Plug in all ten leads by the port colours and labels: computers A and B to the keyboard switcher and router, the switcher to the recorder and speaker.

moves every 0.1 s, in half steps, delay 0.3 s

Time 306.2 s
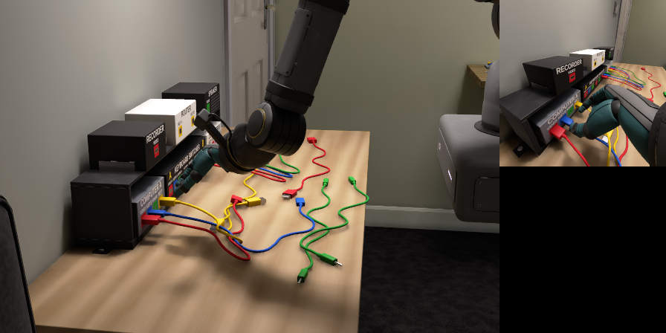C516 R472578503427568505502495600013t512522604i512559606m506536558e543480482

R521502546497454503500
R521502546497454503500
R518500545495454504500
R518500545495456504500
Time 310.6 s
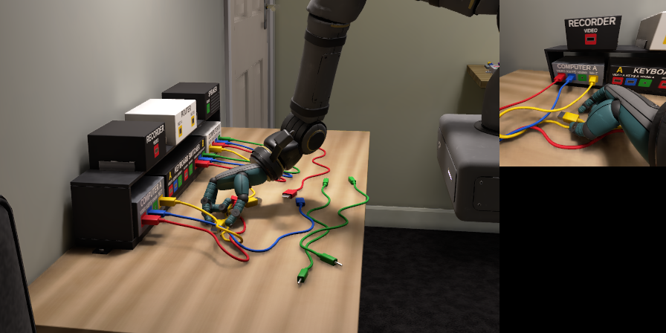C516 R487597516478569431405500530012t513522604i513557605m506536562e543495519

Rt498498501
Rt498501500i499499500
Rt499504500i500496500
hold
Rt499505500i500496500
R499502498t499505500i500496500
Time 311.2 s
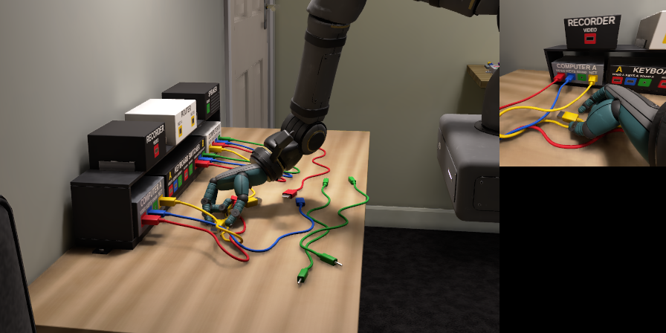C516 R487597516478569431405500530012t514522605i513557605m506536562e543495519

Rt498505499i500496500
Rt498506499i500495500
Rt498506499i500495500
Ri501495499
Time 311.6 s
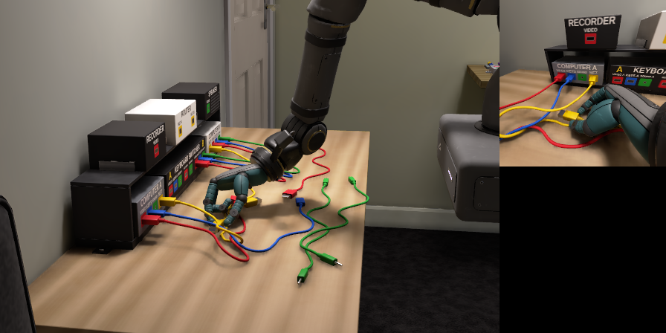C516 R487597516478569431405500530006t514526605i513553605m506536562e543495519

Rt500514496i502488496m500500498
Rt501521492i504481492m500500497
Rt501522492i504481492
Ri501481492m500500497
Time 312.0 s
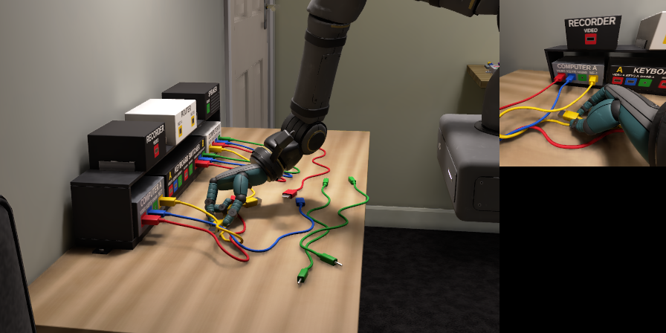C516 R487597516478569431405500530004t514527605i513551606m506536562e543495519

Ri494483492m500500497
Rt501520492i491485493
Ri495483492m500500497
hold
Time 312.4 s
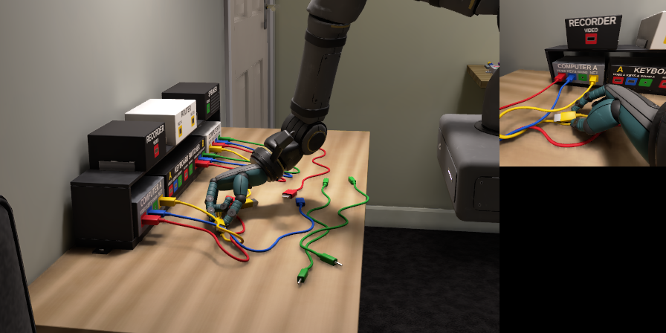C516 R487597515478569431405500530001t513529605i524548605m506536559e543495519

hold
Rm500500498
hold
hold
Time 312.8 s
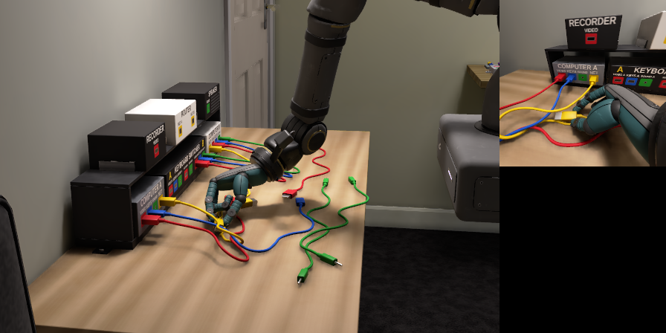C516 R487597515478569431405500530000t513529605i524548605m506536555e543495519

Ri491485493m500501499
hold
R499496503
R501488502i502480491
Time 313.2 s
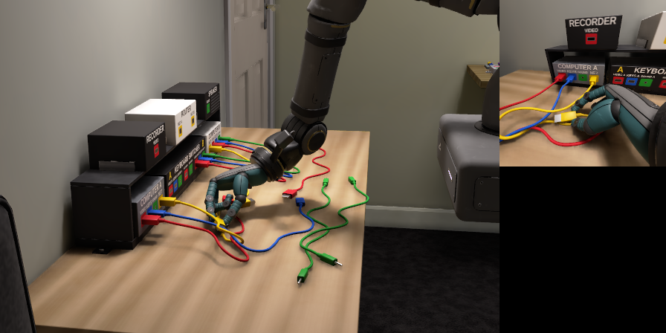C516 R487597515478569431405500530000t513530604i525547605m506536554e543495519

R502468504500502500500
R507450510500506500500t501514495i502485495m500501499
R519436528500516500500t501509497i502490497
R533432549498526501500
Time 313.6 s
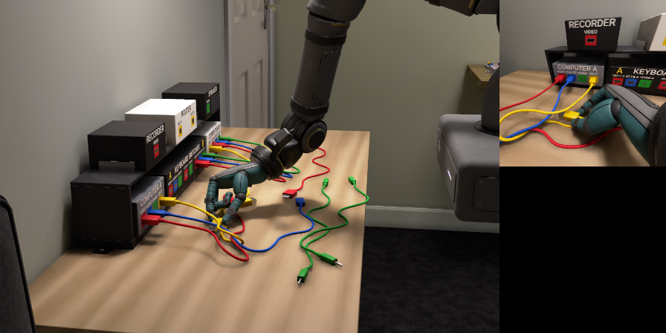C516 R487596516478569431405500530002t513529604i513550605m506537553e543494518

R547436569498534501500
R554446581496540502500t501510497e538450507
R556454584496544502500t501512497i501488496
R556460584496546502500t501514496i502486495
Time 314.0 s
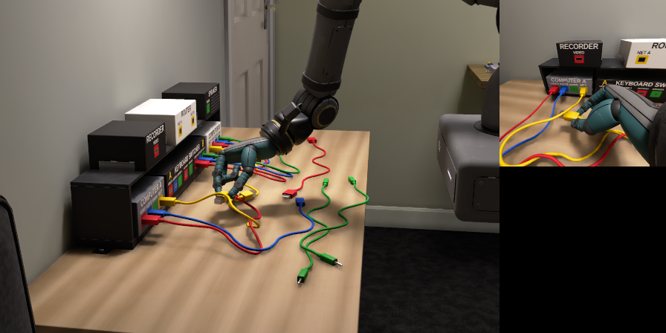C516 R490585522470569434409500541003t513529604i513551606m506538552e547485518

R557460586499544503500t502516495i503484494
R557460586499544503500t501510497i502490497
R555464593499544503500
R550472600498544501500
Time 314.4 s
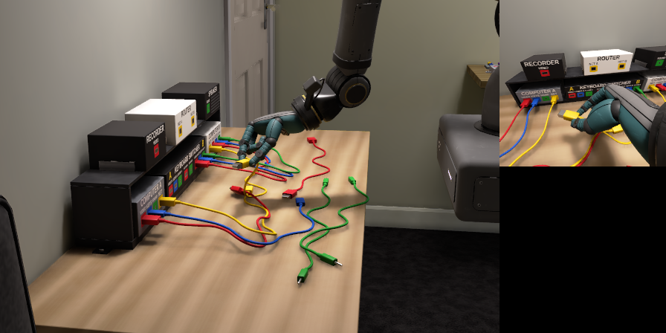C516 R499577535455568442421500562003t513529605i513551606m506538552e555476519

R543484610498542501500
R535494616498540501500
R531502622499540503500
R529502623499538503500e500524529
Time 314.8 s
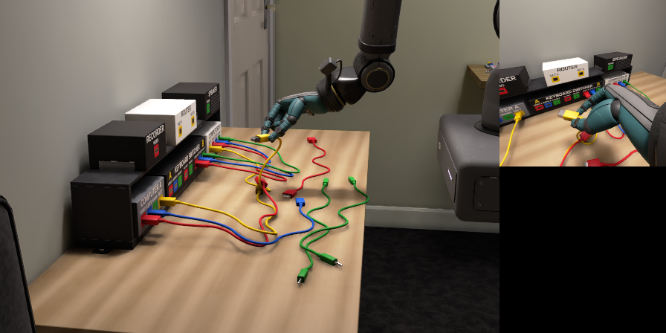C516 R508570552439567456441500581003t513529605i514551606m506538552e561471521

R529504623501538502500t502512496i501487496
R527502617501538502500t502514495i502485495
R517502600508538503500t502515495i502484494
R501502570513538505500t502517494i503482493
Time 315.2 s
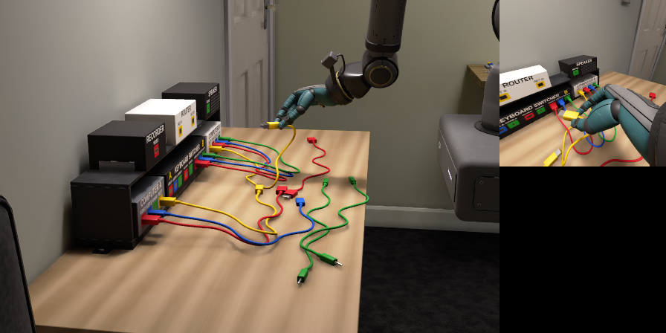C516 R514570575430565472463500593003t513529605i514551606m506538552e563473526

R473502512522534505500t502519493i503480492
R445502457526532504500t503520492i504480492
R425500417520530500500
R419500403506530499500t502520492e444492409
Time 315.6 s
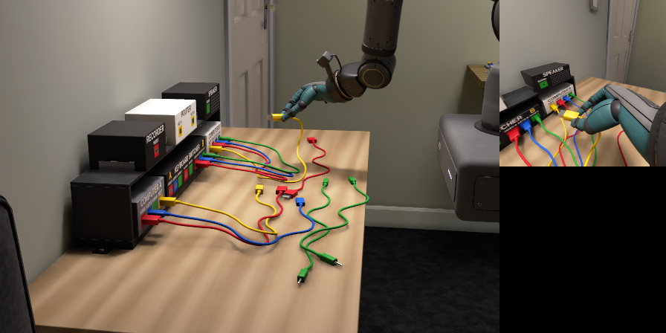C516 R517570595423564495489495599003t513529605i513551606m506538552e562478530

R419500409487526501500e461486419
R420498424476524504500t501514495i502485494
R419494453476516504500t501509497i502490497
R419490477482510504500
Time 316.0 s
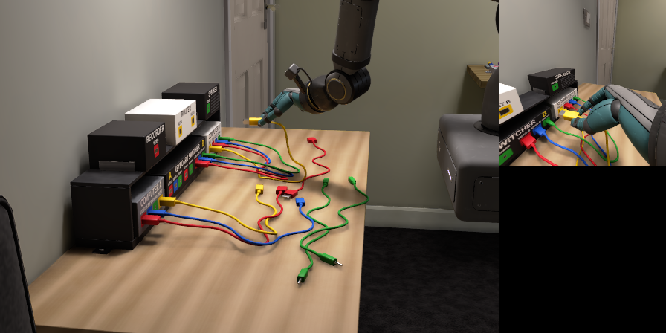C516 R506570584424563514505485599002t513530605i513551606m506538552e553477518

R430488496
R443488504
R461492507
R476494506
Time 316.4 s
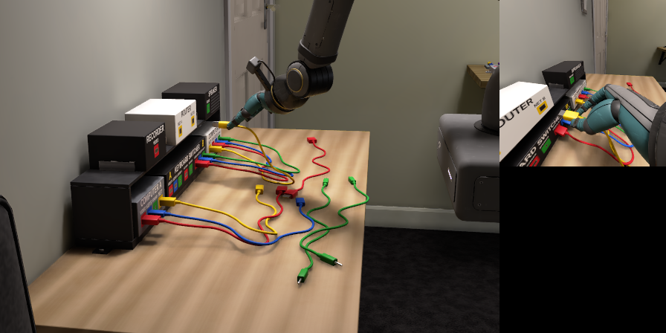C516 R490569574424563514517499599003t513529605i514551606m506538552e549476509

R489496505
hold
hold
hold
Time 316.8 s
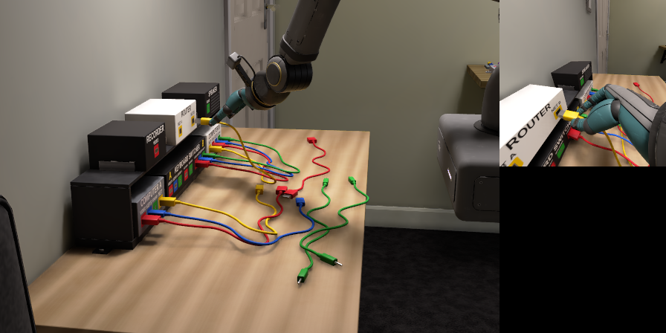C516 R483568575424563513517500598003t513529605i514551606m506538552e547478507

R501500502500504500500
R500502504500506500500
R498502505
R495500504
R495498502
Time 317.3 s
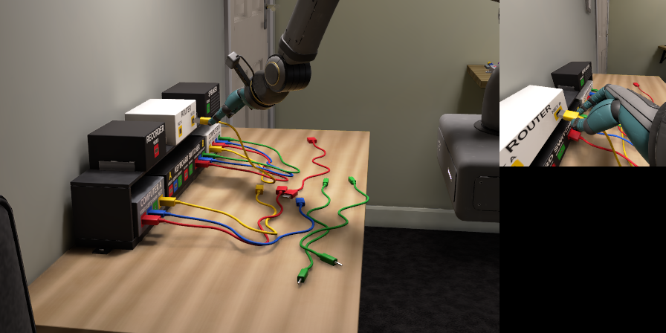C516 R483568575424563514518500598003t513529605i514551606m506538552e547478507

R495498502
R495500502
hold
R494500501
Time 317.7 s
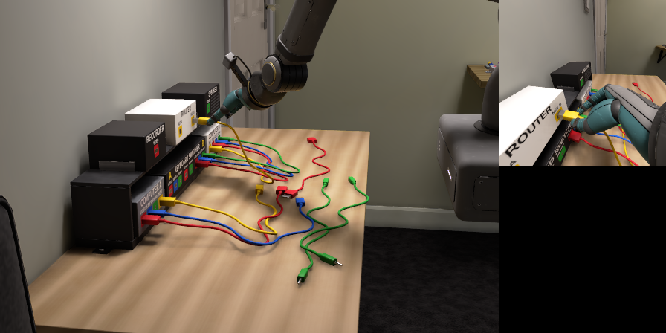C516 R482568576424563515520500598003t513529605i514551606m506538552e546479506

R494500501
Rt502512497i501488496
Rt503514496i502486495
Rt503516495i502484494
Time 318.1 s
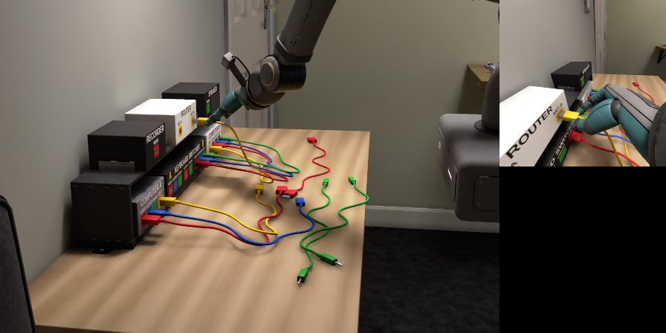C516 R481568576424563516520500598003t512529605i514551606m506538552e546479506

Rt504517493i503482493
Rt504519492i503480492
R496500502t504523490i504476489m500500501
R494500501t506531484i506468482
R491500500t506532482i506467480
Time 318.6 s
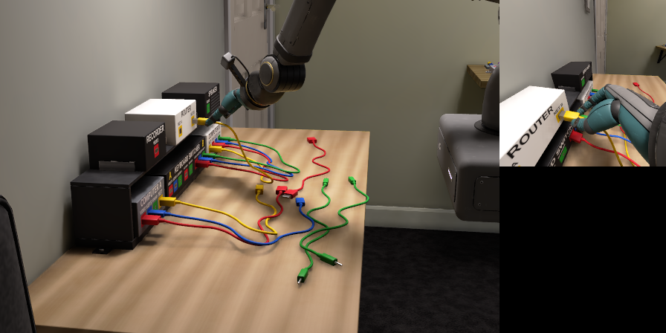C516 R481568576424563516520500598003t512529605i513551606m506538552e545480506

R488500499
R488498499t507532482
R486498498
R485500496
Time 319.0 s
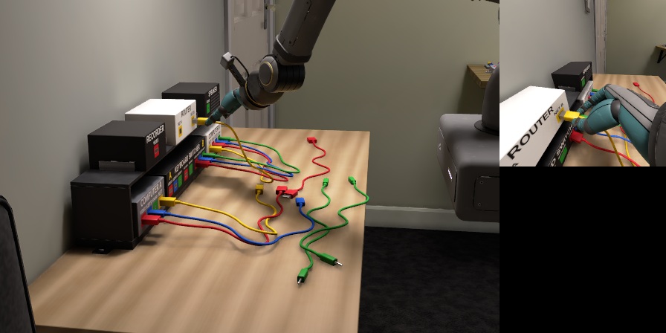C516 R481568576424563516520500598002t512530604i513551606m506538553e545480506

R482500495
R484500494
R482500495
R480500496
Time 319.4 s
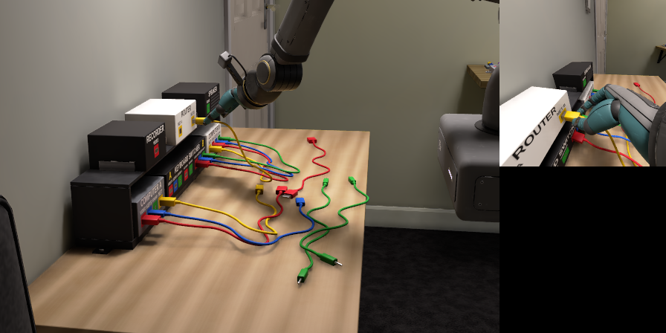C516 R480568576424563516520500598001t512531604i513551606m506538553e545480505

R479500496
R477500497
R477500497
R475502498t506531483
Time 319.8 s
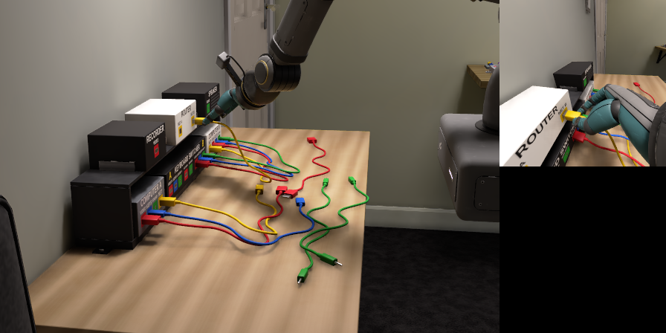C516 R479568575424563516521500598001t512532604i513552606m506538553e544481505

hold
hold
hold
R477500493
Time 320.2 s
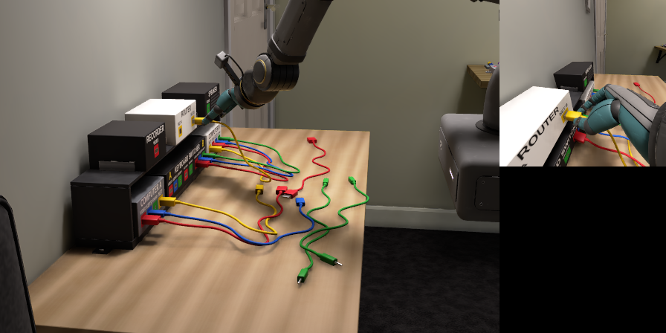C516 R479568576425564516521500598000t510532603i513552606m506538553e544481504

R476502491
R474502492
hold
hold
hold
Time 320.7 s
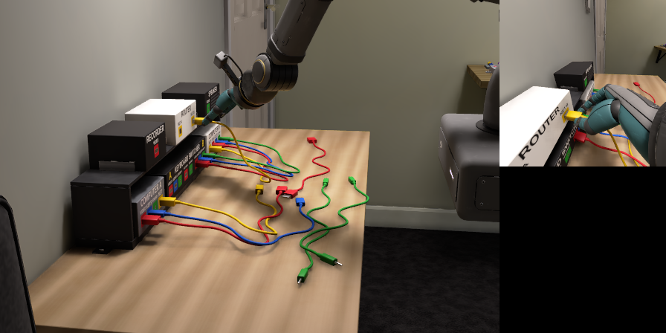C516 R479568575425564516521500598000t510533603i513553606m506538553e544481504

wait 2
R474504492
R474502490
R475502487
R475498487
R474496490
R475496494
R476500496
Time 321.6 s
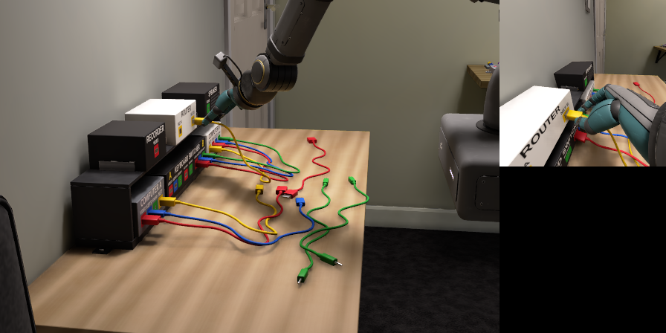C516 R478568575425564517522500598000t510534603i512554606m506538553e544481503

R481502497
hold
R480502496
R480502494
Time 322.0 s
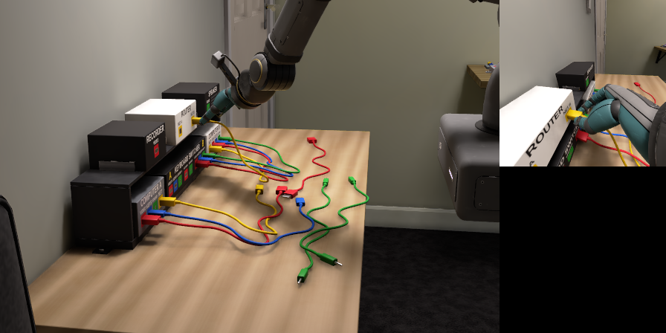C516 R478568575425564517521500598000t511534603i512554606m506538553e544481503

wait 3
R486502498t503515494i504480493
R491500500t499500500i500499500
R493500499t500499500i500501500
Rt500499500i499501500
Rt501498500i500501500
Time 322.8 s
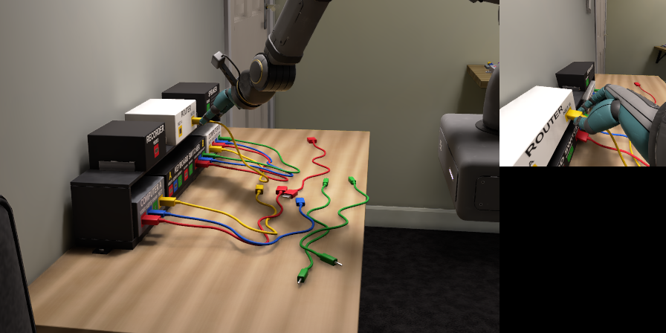C516 R478568575425564517521500598000t511534603i513554606m506538553e543481503

Rt501497500i500501500
R498500501t500497500i500502499
hold
hold
